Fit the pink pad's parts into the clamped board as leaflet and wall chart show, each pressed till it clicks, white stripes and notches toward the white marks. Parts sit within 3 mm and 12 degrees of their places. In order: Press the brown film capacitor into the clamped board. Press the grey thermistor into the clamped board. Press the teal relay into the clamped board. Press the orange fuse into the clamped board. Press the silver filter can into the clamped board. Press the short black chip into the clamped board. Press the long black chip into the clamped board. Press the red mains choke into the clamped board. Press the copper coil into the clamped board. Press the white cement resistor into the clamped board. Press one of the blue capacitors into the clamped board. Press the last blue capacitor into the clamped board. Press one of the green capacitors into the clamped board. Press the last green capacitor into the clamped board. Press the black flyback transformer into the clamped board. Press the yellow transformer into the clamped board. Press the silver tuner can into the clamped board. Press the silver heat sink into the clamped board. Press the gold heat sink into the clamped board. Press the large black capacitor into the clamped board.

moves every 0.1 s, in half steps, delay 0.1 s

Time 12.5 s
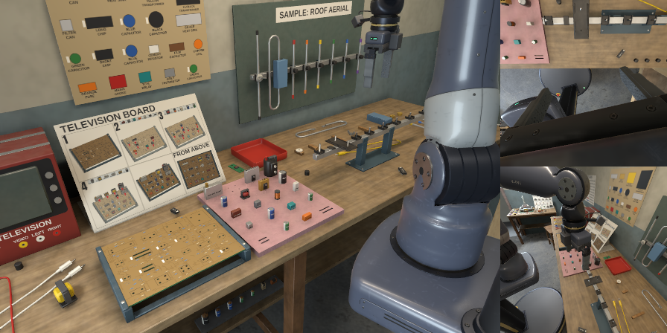C527 R579562478500600500563500578110e581485397

hold
B502505500
B506518500
B510532500
B513540500
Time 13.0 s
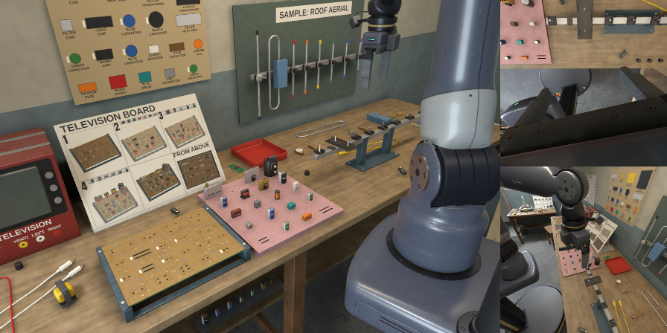C527 R573562474499600499563501578110e575485392

B513540499
B510531499
B505516500
hold
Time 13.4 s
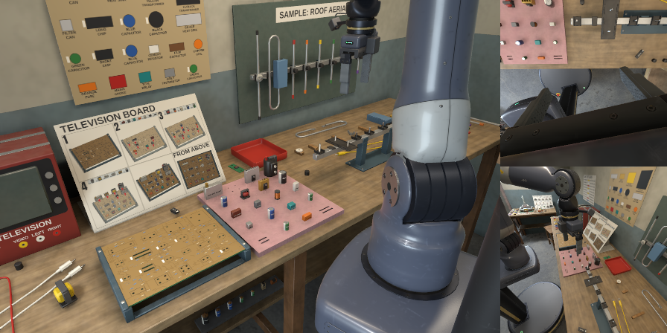C527 R560562466500600500563500578110e563485385

hold
hold
hold
hold
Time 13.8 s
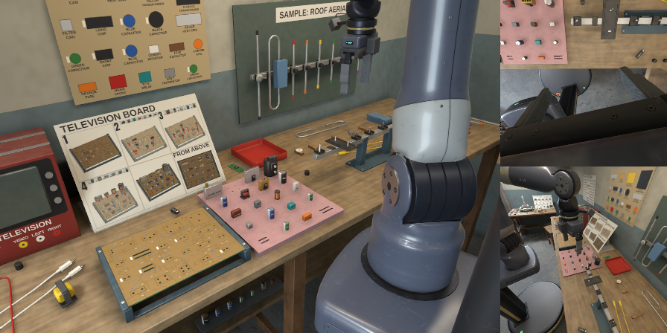C527 R561562467500600500563501578110e563485385

hold
R482514494
R460532487500502500460
R439548477500504500460
R426556474500506500460
